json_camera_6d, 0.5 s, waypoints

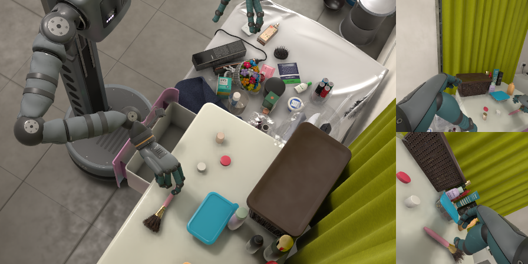R -79 151 1450, 6 85 52, 79 27 -54, 29, tips 15 25 124, 24 69 125, 6 69 125, -10 40 66, -21 39 60. L 100 -296 1418, -21 93 31, -84 -33 43, 96, tips 15 12 123, 21 -106 124, 4 -106 125, -13 -107 122, -28 -104 102. Camera 2468, 7 -38 -92
{"right": {"position": [-0.079, 0.151, 1.450], "rotation": [0.604, -0.443, 0.663, 0.795, 0.273, -0.542], "gripper": 0.029, "thumb": [0.015, 0.025, 0.124], "index": [0.024, 0.069, 0.125], "middle": [0.006, 0.069, 0.125], "ring": [-0.010, 0.040, 0.066], "little": [-0.021, 0.039, 0.060]}, "left": {"position": [0.100, -0.296, 1.418], "rotation": [-0.506, 0.171, -0.845, -0.838, -0.331, 0.435], "gripper": 0.096, "thumb": [0.015, 0.012, 0.123], "index": [0.021, -0.106, 0.124], "middle": [0.004, -0.106, 0.125], "ring": [-0.013, -0.107, 0.122], "little": [-0.028, -0.104, 0.102]}}

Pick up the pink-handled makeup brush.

{"right": {"position": [-0.088, 0.190, 1.481], "rotation": [0.517, -0.482, 0.707, 0.845, 0.419, -0.333], "gripper": 0.029, "thumb": [0.015, 0.024, 0.124], "index": [0.024, 0.069, 0.125], "middle": [0.006, 0.069, 0.125], "ring": [-0.010, 0.040, 0.066], "little": [-0.021, 0.039, 0.059]}, "left": {"position": [0.100, -0.296, 1.418], "rotation": [-0.507, 0.170, -0.845, -0.837, -0.330, 0.436], "gripper": 0.096, "thumb": [0.015, 0.012, 0.123], "index": [0.021, -0.106, 0.124], "middle": [0.004, -0.106, 0.125], "ring": [-0.013, -0.107, 0.122], "little": [-0.028, -0.104, 0.102]}}
